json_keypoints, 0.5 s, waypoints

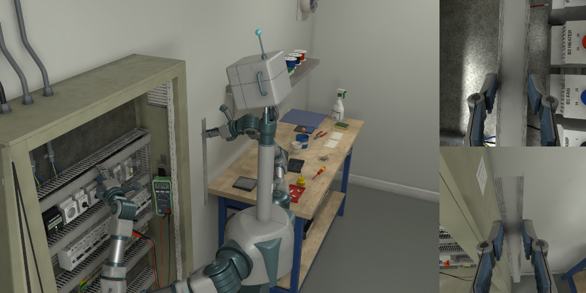R 394 -346 633, 93 0 -37, 0 -100 0, 23. L 567 136 633, 86 -49 17, 19 1 -98, 39. Base. Camera -484 1200 1427, 42 -80 -43, -89 -47 -1
{"right": {"points": [282.6, -345.4, 677.8, 393.9, -323.9, 632.9, 393.9, -367.3, 632.9]}, "left": {"points": [463.6, 194.5, 613.6, 572.3, 136.3, 604.3, 560.8, 135.8, 662.6]}, "base": [0.0, 0.0, 0.000]}

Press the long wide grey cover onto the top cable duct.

{"right": {"points": [281.9, -344.9, 678.4, 393.2, -334.9, 633.4, 393.2, -354.9, 633.5]}, "left": {"points": [470.7, 193.5, 613.5, 578.5, 135.5, 609.0, 568.8, 135.1, 657.9]}, "base": [0.1, -0.2, 0.000]}
